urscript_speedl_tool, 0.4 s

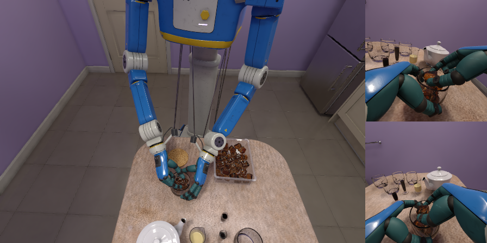R -8 660 302, 68 71 -19, -28 1 -96, 11, tips 15 30 125, 16 68 126, 6 44 70. L -5 702 305, -77 62 -18, -22 0 97, 77, tips 16 -1 124, 21 -93 125, 4 -93 125. Base. Camera 740, 0 73 68, 100 0 0

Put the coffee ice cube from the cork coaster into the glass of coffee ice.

speedl(in_tool([0.000, 0.000, 0.000, 0.00, 0.00, 0.00]), a=5) # right
rq_move(209) # right
set_thumb([0.000, -0.014, 0.000]) # right
set_index([0.000, 0.014, 0.000]) # right
set_middle([0.000, 0.000, 0.000]) # right
speedl(in_tool([0.000, 0.000, 0.000, 0.00, 0.00, 0.00]), a=5) # left
rq_move(91) # left
set_thumb([0.000, 0.000, 0.000]) # left
set_index([0.000, 0.000, 0.000]) # left
set_middle([0.000, 0.000, 0.000]) # left
set_base([0.000, 0.000, 0.000])
